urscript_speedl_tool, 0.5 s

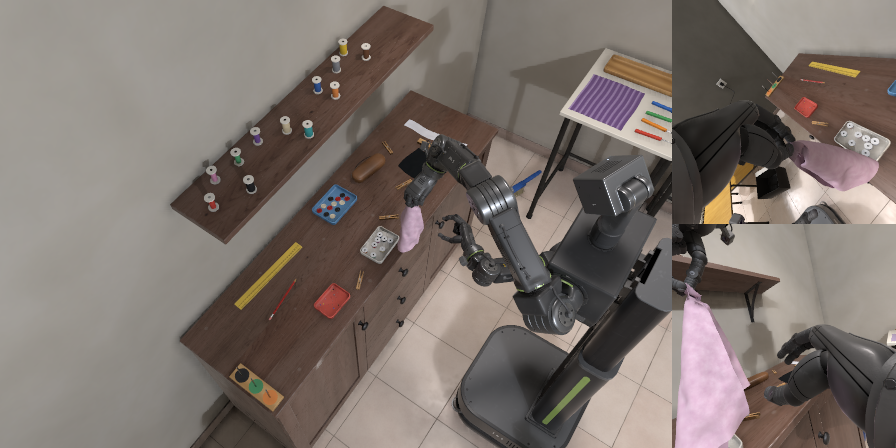R 245 1498 971, -77 34 54, 35 -47 81, 40, tips 13 13 105, 20 65 105, 5 66 105, -8 34 56, -18 33 50. L 144 1358 978, 0 100 1, 79 -1 61, 0, tips 14 -38 102, 20 -48 104, 5 -45 103, -9 -36 47, -18 -35 43. Base. Camera 1903, -6 83 55, 100 7 0

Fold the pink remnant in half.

speedl(in_tool([-0.006, -0.004, 0.007, 0.10, 0.08, 0.03]), a=5) # right
rq_move(132) # right
set_thumb([0.000, 0.002, 0.000]) # right
set_index([0.000, -0.002, 0.000]) # right
set_middle([0.000, -0.002, 0.000]) # right
set_ring([0.000, 0.000, 0.000]) # right
set_little([0.000, 0.000, 0.000]) # right
speedl(in_tool([0.004, 0.001, -0.003, 0.01, -0.02, 0.09]), a=5) # left
rq_move(255) # left
set_thumb([0.000, 0.000, 0.000]) # left
set_index([0.000, 0.000, 0.000]) # left
set_middle([0.000, 0.000, 0.000]) # left
set_ring([0.000, 0.000, 0.000]) # left
set_little([0.000, 0.000, 0.000]) # left
set_base([0.000, 0.000, 0.000])
